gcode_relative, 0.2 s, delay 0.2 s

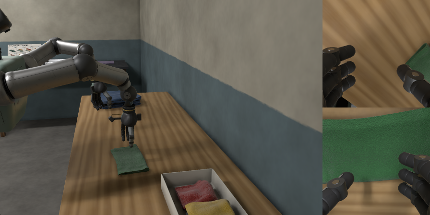R 584 38 103, -1 1 -100, -9 100 1, 59, tips 0 -39 145, 23 37 147, 0 37 146, -23 37 146. L 474 325 200, 24 0 -97, 68 -71 17, 55, tips 0 37 145, 23 -35 146, 0 -35 146, -23 -36 147. Base. Camera 482 -1301 674, 18 94 -29, 98 -19 0

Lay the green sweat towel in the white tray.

T1 G91 G1 X0.0 Y-0.8 Z-22.7 A0.0 B0.0 C0.0 S60.2
T2 G91 G1 X0.0 Y0.0 Z0.0 A0.0 B0.0 C0.0 S55.7
